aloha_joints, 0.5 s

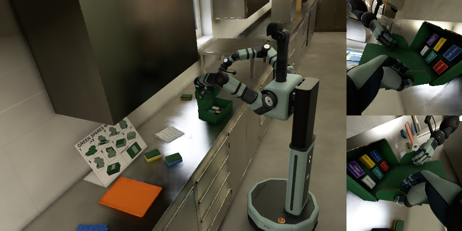R joints 124 28 61 86 31 -29 -104, 580 -51 1094, 33 3 -94, 7 100 5, 33, tips 13 18 104, 17 60 105, 4 67 105, -10 64 102. L joints 142 31 29 95 6 -32 -92, 572 147 1091, 33 2 -94, -18 98 -4, 23, tips 13 -24 103, 17 -57 104, 4 -61 104, -11 -59 102. Torso joints 741. Base. Camera -569 1589 1975, 62 -61 -48, -75 -65 -14
[2.475, 0.548, 0.506, 1.650, 0.100, -0.551, -1.609, 0.28, 0.013, -0.024, 0.103, 0.017, -0.057, 0.104, 0.004, -0.061, 0.104, -0.011, -0.059, 0.102, 2.167, 0.496, 1.072, 1.500, 0.540, -0.503, -1.810, 0.41, 0.013, 0.018, 0.104, 0.017, 0.060, 0.105, 0.004, 0.067, 0.105, -0.010, 0.064, 0.102, 0.741, 0.000, 0.000, 0.000]

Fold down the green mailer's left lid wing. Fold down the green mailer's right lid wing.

[2.474, 0.550, 0.503, 1.644, 0.097, -0.562, -1.615, 0.06, 0.014, -0.035, 0.101, 0.017, -0.049, 0.103, 0.004, -0.053, 0.104, -0.011, -0.053, 0.102, 2.167, 0.496, 1.071, 1.498, 0.540, -0.507, -1.811, 0.12, 0.014, 0.033, 0.101, 0.017, 0.050, 0.103, 0.004, 0.057, 0.104, -0.010, 0.054, 0.102, 0.741, 0.000, 0.000, 0.000]
